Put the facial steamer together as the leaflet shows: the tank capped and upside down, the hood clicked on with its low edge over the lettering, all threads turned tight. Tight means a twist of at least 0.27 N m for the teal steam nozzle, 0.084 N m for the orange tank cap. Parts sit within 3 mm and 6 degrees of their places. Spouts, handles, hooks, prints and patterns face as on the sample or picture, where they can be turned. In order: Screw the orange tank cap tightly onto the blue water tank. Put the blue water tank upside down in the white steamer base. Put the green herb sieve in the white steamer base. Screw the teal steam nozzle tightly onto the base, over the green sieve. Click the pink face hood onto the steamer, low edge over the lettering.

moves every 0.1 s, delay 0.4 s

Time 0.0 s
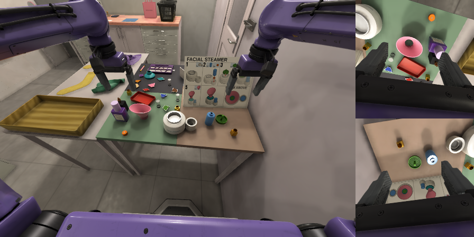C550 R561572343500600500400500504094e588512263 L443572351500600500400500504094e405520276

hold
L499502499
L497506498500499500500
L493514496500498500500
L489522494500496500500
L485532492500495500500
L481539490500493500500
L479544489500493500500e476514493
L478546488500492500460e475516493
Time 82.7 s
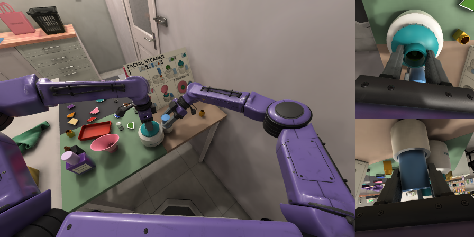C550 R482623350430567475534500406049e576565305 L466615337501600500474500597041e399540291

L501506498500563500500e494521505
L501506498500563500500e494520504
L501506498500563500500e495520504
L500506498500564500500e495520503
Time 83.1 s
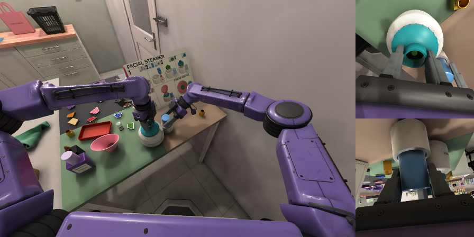C550 R482623350430567475534500406049e576565305 L466616337500600500541500591041e396546292

L500506499500564500500e495520503
L500506499500564500500e496519503
L500506499500563500500e497518503
L500506499500563500500e496519502
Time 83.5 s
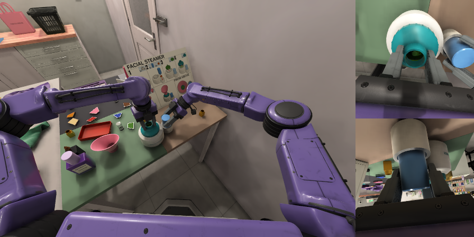C550 R482623350430567475534500406049e576565305 L466616337500600500589500545041e395552294

L500506499500563500500e497519502
L500505499499559500500e497518502
L500505499500554500500e498517502
L500505499500542500500
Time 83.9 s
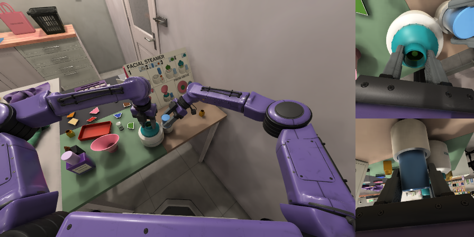C550 R482623350430567475534500406049e576565305 L465616337500600500598500478041e393557294

L500505499500531500500
L500505499500519500500
hold
hold
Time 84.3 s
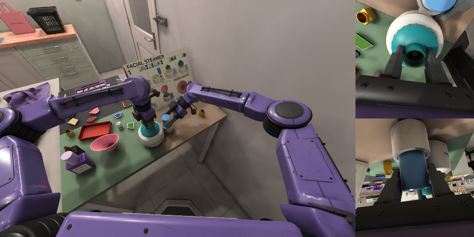C550 R482623350430567475534500406049e576565305 L465616337500600501567500426041e393562295

hold
hold
hold
L499504499500503501500
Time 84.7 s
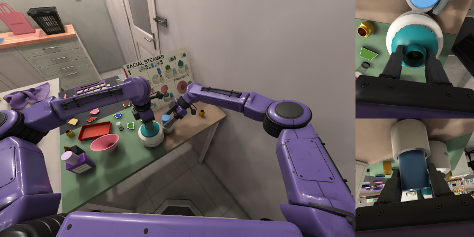C550 R482623349431567474534500406049e576565305 L465616337500600501552500415041e392564295

L499503499499502501500
R499500502501500500510 L499502499
R499500501501500501509 L499501498500501501500
R499500501 L499501498500500501514
hold
R500500499500500500500
hold
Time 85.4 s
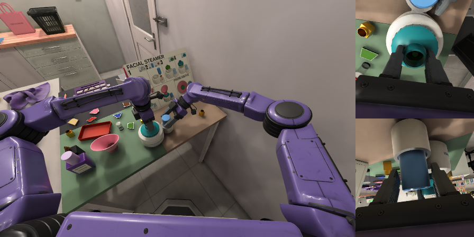C550 R482623350431567475534500406058e576565305 L465616337500600501552500415041e392564295

R500500499 L499501499
hold
hold
hold
hold
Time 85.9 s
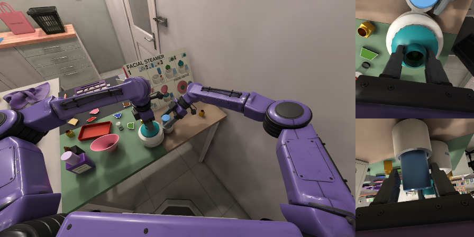C550 R482623350430567475534500406058e576565305 L465616337500600501552501415041e392564295

R503497501
R506494502
R512488504 L500497500
R516482506 L500492499
R520475506502499498500 L499484499500499500500
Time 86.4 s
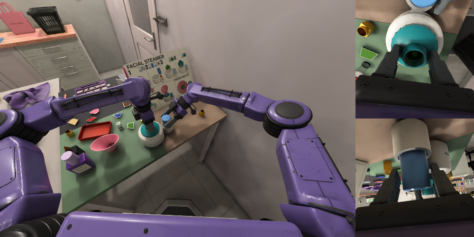C550 R482623350430567475534500406058e576565305 L465616337499600501552501415055e392564295

R522469504505497496500 L496477498500497502500
R525467500510493492500 L490474495500492504500
R528467495515488488500e512470489 L482474490501486508500
R534470489520482483500e512463485 L471480484503479512500
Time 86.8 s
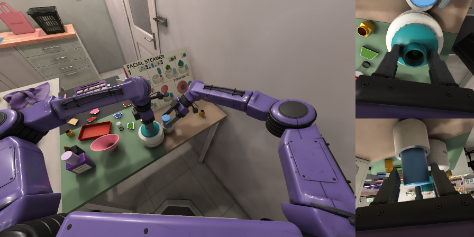C550 R485620351430567475534500406058e578564304 L465616337499600500552501415055e393563295

R540473484523478479500e514460481 L462486480504473515471
R545476481524475476500e513458478 L455493476506469517500
R548478480524473474500e512460477 L452498474507467518500
R549479481521473474500 L452502474509467518500
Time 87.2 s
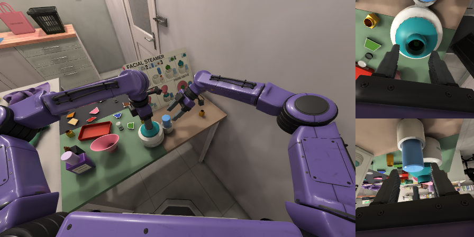C550 R492611351436574477540506408058e582556302 L463608335496600501558503418055e392558293

R548479482519473474500 L454506475510467518500
R543481484515475476500 L460512478511470517500
R538483485512478478500 L466518481510474516500
R528487489508483483500 L476523487508480512500e498501498
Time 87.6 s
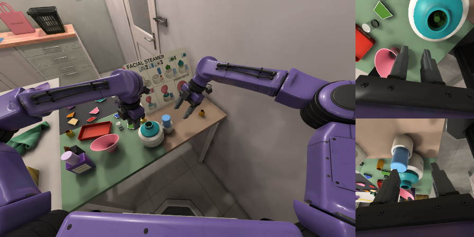C550 R505602346461591485563515424058e586543296 L450605329479598503578518440026e388551287

R520491492505488487500 L484525492506486509500e499506503
R511496496 L492522496
L496517498
L499510499
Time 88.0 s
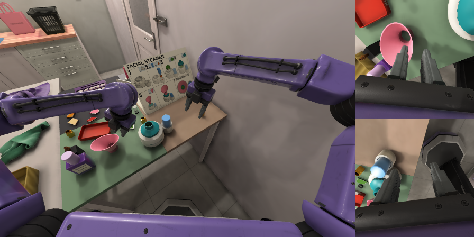C550 R519596341489599496585508447058e589534289 L437608322461592503588539472026e385547281

L500505500
hold
hold
hold
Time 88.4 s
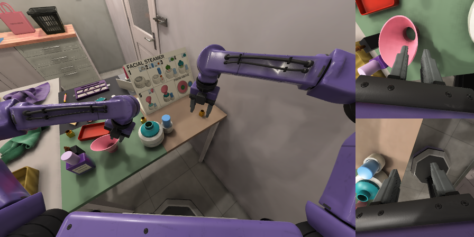C550 R524594338500600500590500456058e590531286 L433615319453588503587547485026e384549282

hold
hold
R500500499
hold
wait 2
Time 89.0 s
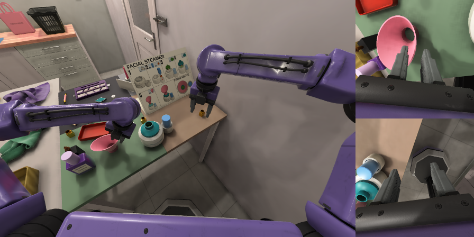C550 R524594338500600500590500457058e589531286 L432616320453588503587547485026e384550282

L499501500500499500500
L498503500
L496508501
L494512501
L491517501
L489521501
L488522501
L488521501
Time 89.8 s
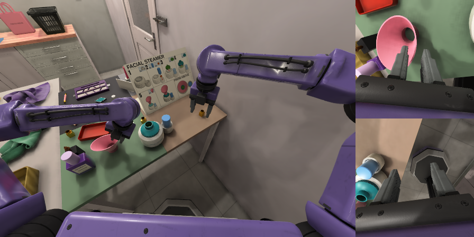C550 R524594338500600500590500457058e589531286 L432617320453588502587547485026e384550282

L491516500
L494511500
L497507500
hold
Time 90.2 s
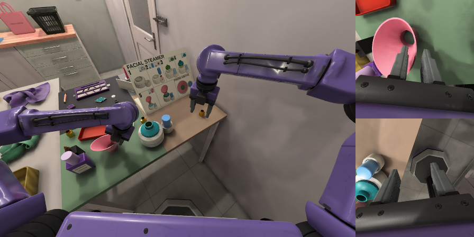C550 R524594338500600500590500457058e589531286 L429623320453588502587547485026e382554282

L499501500
L500500500501500500474
hold
hold
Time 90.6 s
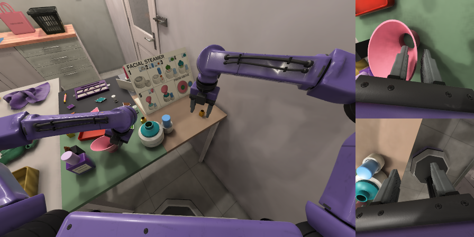C550 R524594338500600500590500457058e590531286 L426627320453588502587547485026e381557281

hold
L500500500
hold
hold
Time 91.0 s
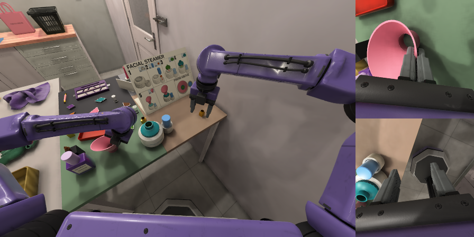C550 R524594338500600500590500457058e589531286 L426628320453588503587547486006e381557281

L500494500
L500487500
L500473500
L500461499500499500500
L500452499502494499500e499481488
L501450499506488497500
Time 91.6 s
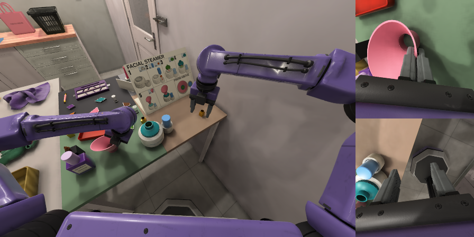C550 R524594338500600500590500457058e589531286 L426627320453588503587547486006e381557280

L502456500511477493500
L503463501517467490500
L504470501520457487500
L505475502522450485500
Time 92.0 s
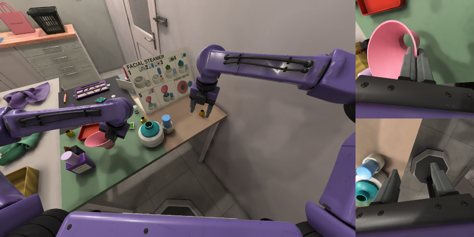C550 R524594338500600500590500457058e589530286 L426615320454589503588546489006e380552278

L507478502522446483500e490499480
L508480503521444482500
L511481504518443481500
L513483505516443480500
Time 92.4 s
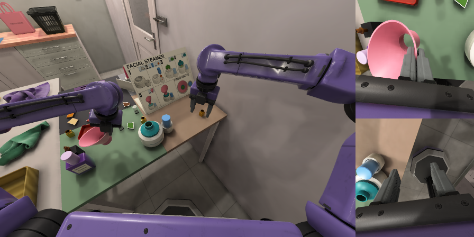C550 R524594338500600500590500457058e589530286 L427603320463593504590535528006e379548272

L516485507513442479500
L518487508511441479500
L520489509507441479500e499497495
L521492510505442478500
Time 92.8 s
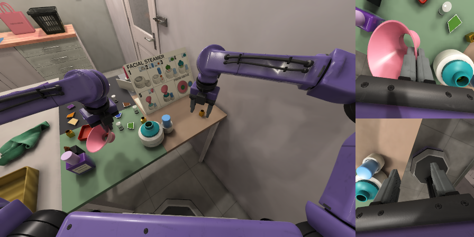C550 R524594338500600500590500457058e590531286 L430597321479597508559506580006e376547266

L523494510502442478500
L523496511500441477500
L524497510498441477500
L524497511495441476500e498504499
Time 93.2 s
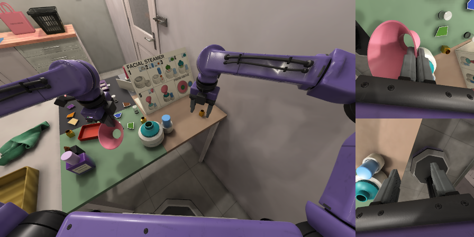C550 R524594338500600500590500457058e589531286 L436593324496599511498489599006e375546262

L524498510493442475500e497508501
L524498510490442475500e497509502
R500499500 L523499510487443474500
L522500510485445475500
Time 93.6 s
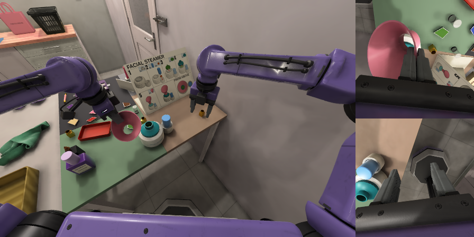C550 R524594338500600500590500457058e589531286 L443592327512598514437497578006e375545262

L520502509485451477500
L516504507487459480500
L511505505490470485500
L507505503493481490500
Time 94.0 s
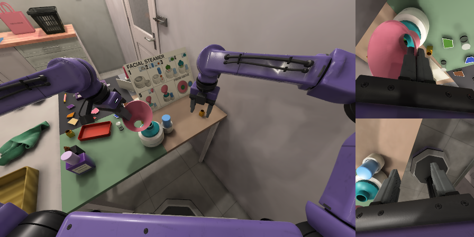C550 R524594338500600500590500457058e590530286 L451591330529594517406525524006e375546262

L504503501496490494500
hold
hold
L500500500
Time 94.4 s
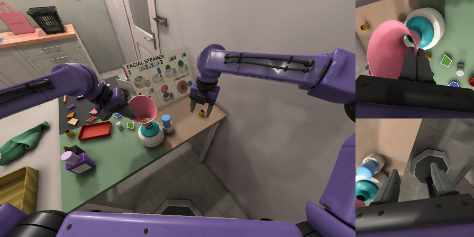C550 R524594338500600500590500457058e589530286 L455592332541589519413544479006e375546262

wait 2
L500501500
L500503500
L500506500
L500510500
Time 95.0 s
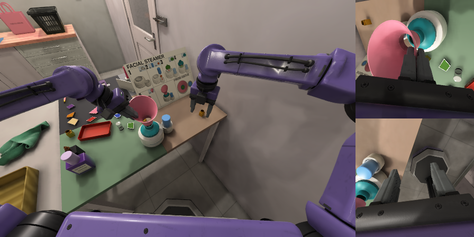C550 R524594338500600500590500457058e590530286 L456593333543588520416547473006e374547261

L500512501
L500514500
L500514500
L500514500
L500512500
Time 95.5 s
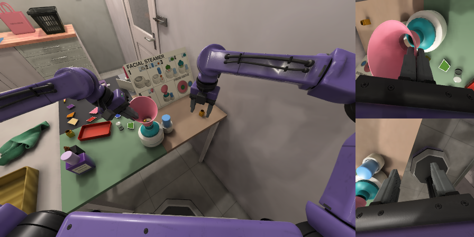C550 R524594338500600500590500457058e589530286 L456594333543588520416547473006e374547262

L500511500
L500508500
L500506500
hold
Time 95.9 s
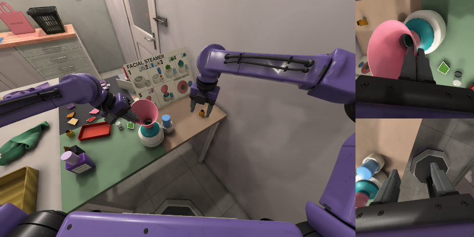C550 R524594338500600500590500457058e589530286 L456599333543588520416547473006e374548262

hold
hold
hold
L500501500500500501521
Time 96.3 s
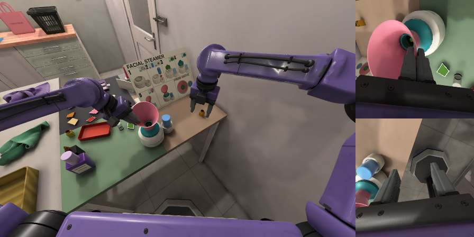C550 R524594338500600500590500457058e589530286 L456602333543588520416547473006e374549262

hold
hold
hold
hold
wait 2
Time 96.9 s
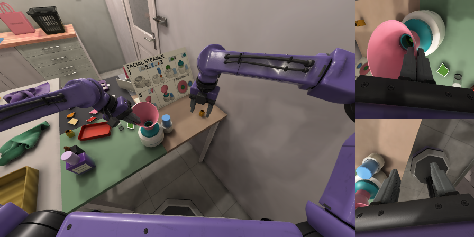C550 R524594338500600500590500457058e589530286 L456602333543588520416547473006e374549262

hold
hold
hold
L499498500
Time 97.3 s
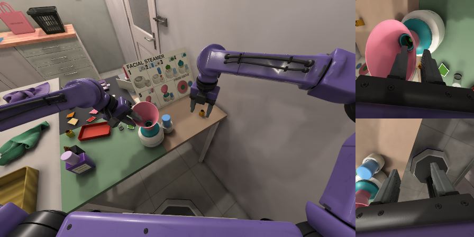C550 R524594338500600500590500457058e589530286 L456602333542588520416547473027e374549262

L498495499
L495489498e496505495
L492483496
L492477496499500502500
L495474497497500505500
L502474501495500510500
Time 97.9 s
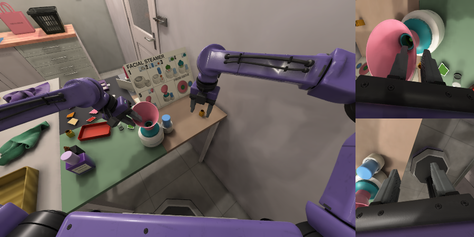C550 R524594338500600500590500457058e589530286 L456601333542588520416547473027e374549262

L511479505492500516500
L518487509491500520500
L524497511489500523500e559446540
L525506511490500523500
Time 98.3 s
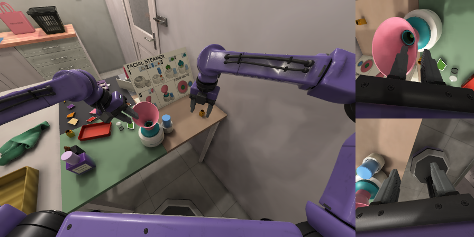C550 R524594338500600500590500457058e590530286 L454595332540590519415544472027e373549261

L523513510490500521500
L519515508493500517500
L513513505495500512500
L508509503497500507500
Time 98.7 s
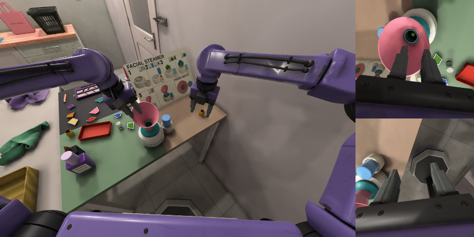C550 R524594338500600500590500457058e589530286 L459591334520598509408522469027e386533269

hold
hold
L500501500
hold
